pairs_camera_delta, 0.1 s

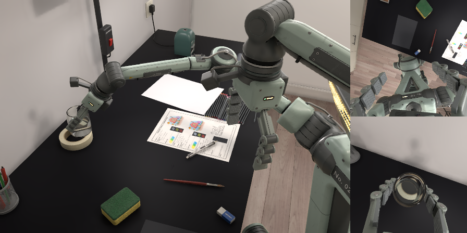R -325 9 1036, -63 53 57, 20 -60 77, 71. L 134 53 603, -1 78 62, -24 -60 76, 116. Camera 764, 1 -78 -62

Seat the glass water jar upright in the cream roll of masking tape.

R: position x=-23 y=-3 z=+19 rotation rx=+0.5 ry=+0.9 rz=+1.3 grip=-15 | L: position x=+0 y=+0 z=+0 rotation rx=+0.0 ry=+0.0 rz=-0.1
